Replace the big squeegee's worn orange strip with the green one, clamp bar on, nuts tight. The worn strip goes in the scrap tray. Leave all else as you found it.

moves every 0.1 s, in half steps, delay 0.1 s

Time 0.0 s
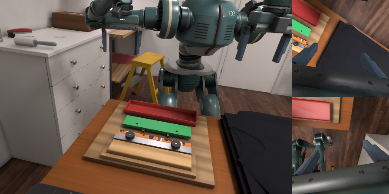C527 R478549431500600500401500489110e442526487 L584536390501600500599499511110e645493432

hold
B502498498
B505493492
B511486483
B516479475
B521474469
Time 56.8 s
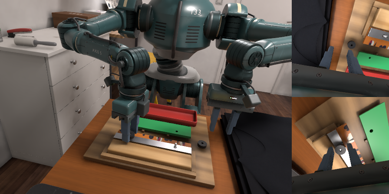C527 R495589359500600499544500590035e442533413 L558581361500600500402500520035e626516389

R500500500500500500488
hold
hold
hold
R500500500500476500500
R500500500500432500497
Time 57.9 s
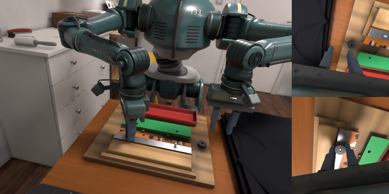C527 R495589359500600500464500593025e442532413 L558581361500600500402500520035e626516389

R500500500500386500500
R500500500500386500500
R500500500500386500500
R500500500498386500500e500492498
R500500500498386500500
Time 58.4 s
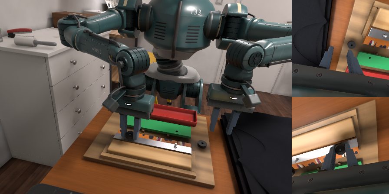C527 R495589358500600501401500517025e442530412 L557581361500600500402500520035e626516389

R500500500500386500500
R500500500500386500500
R500500500498386500500e500492498
R500500500498388500500
R500500500500386500500
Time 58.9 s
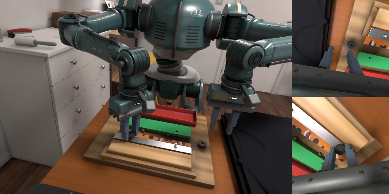C527 R495589358500600500435500424025e442529412 L558581361500600500402500520035e626516389

R500500500500384500500
R500500500498386500500e500492498
R500500500498386500500
R500500500498386500500
R500500500498386500500
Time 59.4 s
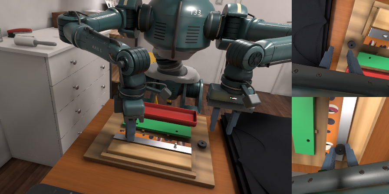C527 R495589358500600500531500405025e442528412 L558581361500600500402500520035e626516389

R500498500498386500500e500492498
R500498500498386500500
R500498500498386500500
R500498500498388500500
R500498500498386500500e498496502
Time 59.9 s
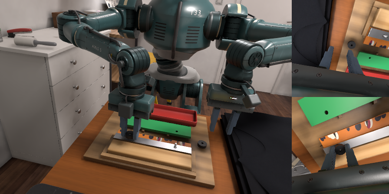C527 R495589359500600500598500478025e441527412 L558581361500600500402500520035e626516389

R500498500498386500500
R500498500500410500500
R500498498500454500500
hold
hold
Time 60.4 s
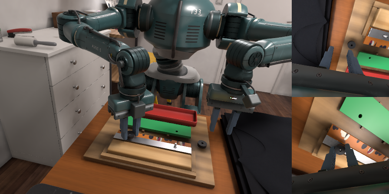C527 R495589358500600500583500556025e441527412 L558581361500600500402500520035e626516389

R502498500500544500510
R500498500500590500500e498496502
R500500500500610500500
R500502500500610500500
R500502502502610500500
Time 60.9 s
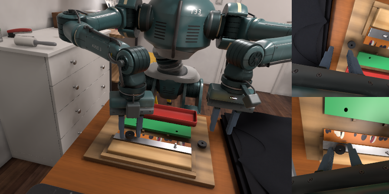C527 R495589358500600499600500508035e441527412 L558580361500600500402500520035e626516389

R500500502502612500500e500498500
R500500500500612500500
R500500500500612500500
R500500500502612500500
R498500500502610500500e502500498
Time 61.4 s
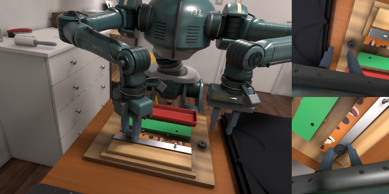C527 R495589358500600499560500420035e441528412 L558581361500600500402500520035e626516389

R500500500500610500500
R500500500500612500500
R500500500502612500500e500504502
R500500500502612500500
R502500500500610500500
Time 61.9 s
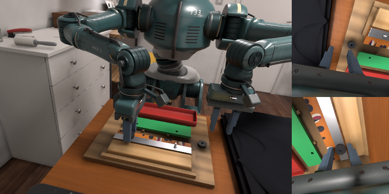C527 R495589358499600500465500406035e442529412 L557580361500600500402500520035e626516389

R500502500500612500500e498500502
R500500500500612500500
R500498500500610500500
R500500500500610500500
R500500500500612498500e498502502
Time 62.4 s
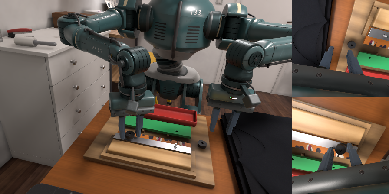C527 R495589359500600500402500479035e442529412 L558581361500600500402500520035e626516389

R500500500502612498500
R500500500502610500500
R500502500502612500500
R500500500500612500500e498502502
R500500500500610500500
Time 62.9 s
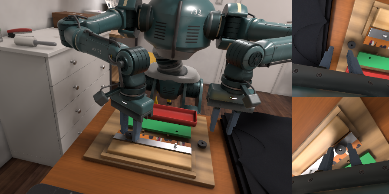C527 R495589358500600501430500572035e442531412 L558581361500600500402500520035e626516389

R500500500500604500500
R500500500500566500500
hold
R500500500500504500500
hold
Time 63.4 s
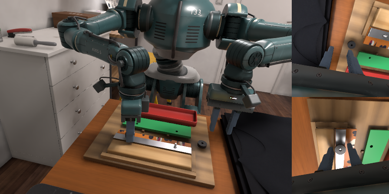C527 R495589358500600500493500600035e442532413 L558581361500600500402500520035e626516389

R500500500500500500488
hold
hold
hold
R500500500500492500500
R500500500500454500496
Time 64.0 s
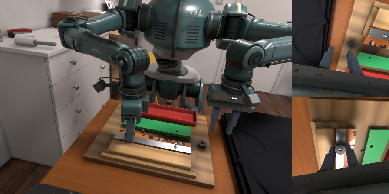C527 R495589358500600500493500600026e442532413 L558581361500600500402500520035e626516389

R500500500500414500500e500490498
R500500500500394500500
R500500500500390500500
R500500500498388500500
R500500500498388500500e500492498
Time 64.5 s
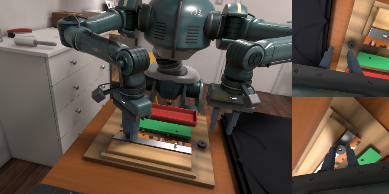C527 R495589359500600501430500571026e442531412 L558581361500600500402500520035e626516389

R500500500498388500500
R500500500500388500500
R500500500500390500500
R500500500500388500500e500494500
R500500500498388500500
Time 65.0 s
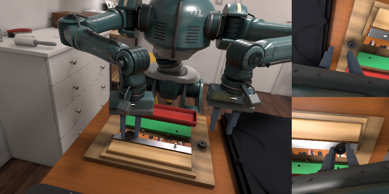C527 R495589359500600501402500479026e442530412 L557581361500600500402500520035e626516389

R500500500498388500500
R502500500500388500500e500494500
R502500500500388500500
R502500500500388500500
R500500500498388500500e500494498
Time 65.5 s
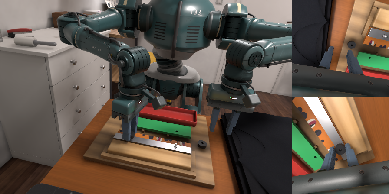C527 R495589359499600500466500406026e442528412 L558581361500600500402500520035e626516389

R500500500498390500500
R500500500498390500500
R500500500500390500500
R500500500500388500500e500496500
R500500500498390500500
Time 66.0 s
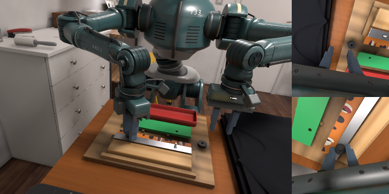C527 R495589358499600500561500421026e442528412 L558581361500600500402500520035e626516389

R500500500498390500500
R500500500498388500500e498492500
R500500500500390500500
R500500500500390500500
R500500500500396500500
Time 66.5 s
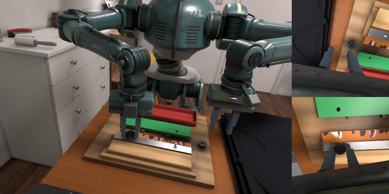C527 R495589358499600499600501509026e442526412 L558581361500600500402500520035e626516389

R500500500500432500500
hold
hold
hold
R500500500500544500510
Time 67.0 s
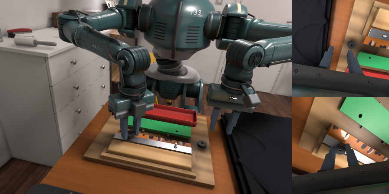C527 R495588358500600500583500556026e442527412 L558581361500600500402500520035e626516389

R500500500500588500509e500496500
R500500500500610498500
R500498500500610500500
R500500500502610500500
R500500500502612500500e502496498
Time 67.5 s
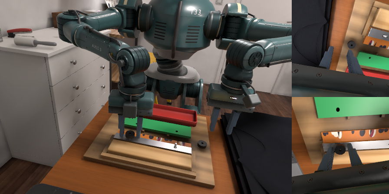C527 R495588358500600499599500489035e441527412 L558581361500600500402500520035e626516389

R500500500500612500500
R500498500500612500500
R500500500500610500500
R498502500502612500500
R500500500502612500500e500502502
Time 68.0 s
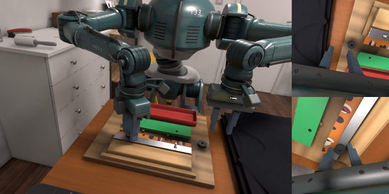C527 R495588358499600500543500410035e442528412 L558581361500600500402500520035e626516389

R500500500500610500500
R500500500500610500500
R500502502502612500500e500500500
R500500500502612500500
R500498500500610500500
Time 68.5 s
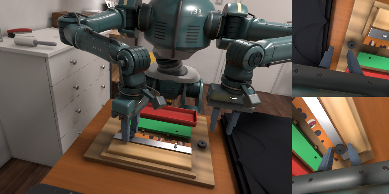C527 R495589359500600501446500416035e442529412 L558581361500600500402500520035e626516389

R502500500500610500500
R500500500500610500500e498500502
R500500500500612500500
R500500500500612500500
R500500500500612498500
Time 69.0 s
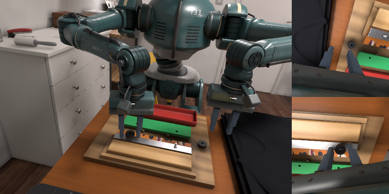C527 R495588358500600500400500499035e442529412 L558581361500600500402500520035e626516389

R500500500500612498500e498504502
R500500500502612500500
R500500500502610500500
R500500500502612500500e502502498
R500500500500604500500
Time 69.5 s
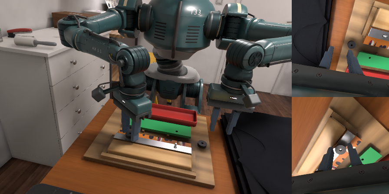C527 R495588358500600500446500584035e442531413 L558581361500600500402500520035e626516389

R500500500500566500500
R500500500500526500500
hold
R500500500
R500500500500500500487
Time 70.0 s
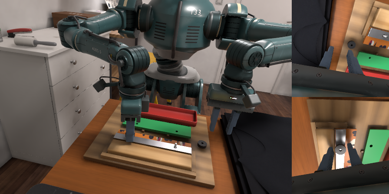C527 R495588358500600500493500600035e442531413 L558581361500600500402500520035e626516389

hold
hold
hold
R500500500500492500500
R500500500500456500500
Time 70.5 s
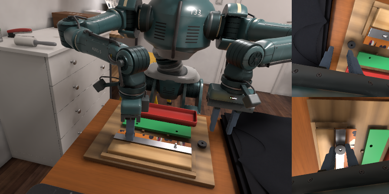C527 R495588358500600500493500600026e442531413 L558581361500600500402500520035e626516389

R500500500498416500500
R500500500498396500500e498490500
R500500500500392500500
R500500500500392500500
R500500500500392500500
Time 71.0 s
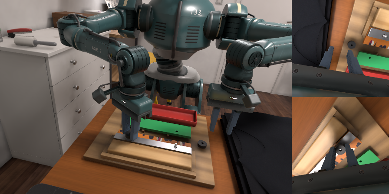C527 R495588358500600500424500565025e441530412 L558581361500600500402500520035e626516389

R500500500500390500500e500494500
R500500500498392500500
R500500502498392500500
R500500502500390500500e498494502
R500500500500390500500
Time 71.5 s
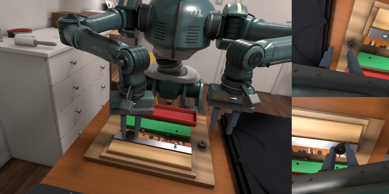C527 R495588358500600500404500473025e442529412 L558581361500600500402500520035e626516389

R500500500500390500500
R500500500498390500500
R500500500498392500500e500490498
R500500500498392500500
R500500500500392500500
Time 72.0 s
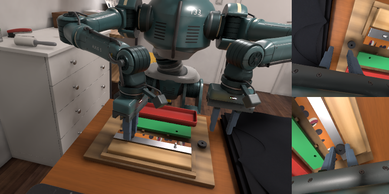C527 R495588359500600500470500405025e442528412 L557580361500600500402500520035e626516389

R500500500500390500500
R500500498498390500500
R500500498498392500500e498494502
R500500498498390500500
R500500498498392500500
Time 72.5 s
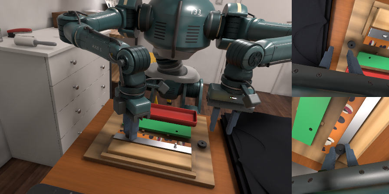C527 R495588359500600500563500422025e442528412 L557580361500600500402500520035e626516389

R500500500498392500500
R500500500498392500500e498490500
R500500500498390500500
R500500500498390500500
R500498500500398500500
